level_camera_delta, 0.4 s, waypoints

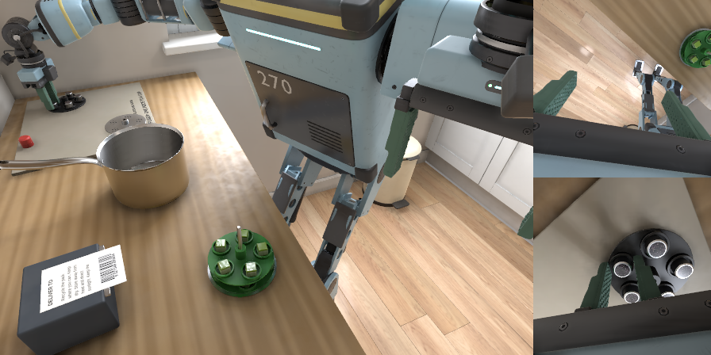R -673 474 944, 0 100 0, -5 0 100, 30. L 172 203 226, 0 100 0, -74 0 67, 110. Base. Camera 506, -1 64 77, 100 1 0

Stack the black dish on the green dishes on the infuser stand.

R510474516500500500500 B500500500
